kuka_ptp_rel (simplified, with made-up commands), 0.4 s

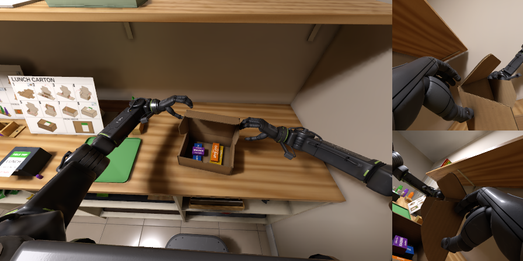R joints 53 59 -80 84 5 53 66, 508 -173 177, 14 81 -57, 26 52 81, 49, tips 13 8 104, 17 69 105, 4 70 105, -11 71 102, -23 73 92. L joints 49 26 -45 56 -34 73 102, 573 67 221, -15 -87 -47, -26 50 -83, 51, tips 12 -7 105, 18 -71 105, 3 -71 105, -10 -71 102, -23 -73 92. Torso joints 846. Base. Head 3 50. Camera 131 4 632, 64 3 -77, 5 -100 0

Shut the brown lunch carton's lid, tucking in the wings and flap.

R: PTP_REL {A1 -0.22, A2 -0.43, A3 0.07, A4 0.39, A5 0.00, A6 -0.78, A7 -0.25}
R: GRIP(50.0)
R: SET_index({index_x 1.0, index_y 1.1, index_z -0.1})
L: PTP_REL {A1 -0.96, A2 -1.20, A3 0.45, A4 -0.80, A5 1.02, A6 0.27, A7 -1.12}
L: GRIP(49.4)
L: SET_thumb({thumb_x 1.0, thumb_y -0.2, thumb_z 0.0})
